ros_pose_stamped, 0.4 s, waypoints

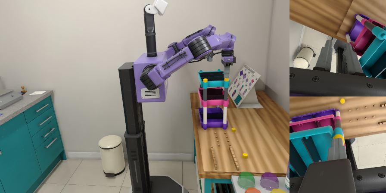R 492 -14 1185, 0 0 -100, 0 -100 0, 0. L 439 361 1218, 0 -1 -100, 24 -97 1, 25. Base. Camera 232 -1342 1550, -17 93 -33, 98 15 -9
right_pose: {position: {x: 0.4922, y: -0.0145, z: 1.1853}, orientation: {x: -1.000, y: 0.001, z: -0.001, w: 0.001}}
right_gripper: {position: 0.0000}
left_pose: {position: {x: 0.4392, y: 0.3606, z: 1.2176}, orientation: {x: 0.993, y: 0.120, z: 0.000, w: 0.003}}
left_gripper: {position: 0.0247}
base: {forward: 0.0000, left: 0.0000, turn_left: 0.000}

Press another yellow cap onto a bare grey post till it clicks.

right_pose: {position: {x: 0.4924, y: -0.0144, z: 1.1701}, orientation: {x: -1.000, y: 0.000, z: 0.000, w: 0.001}}
left_pose: {position: {x: 0.4399, y: 0.3606, z: 1.2174}, orientation: {x: 0.993, y: 0.120, z: -0.001, w: 0.003}}
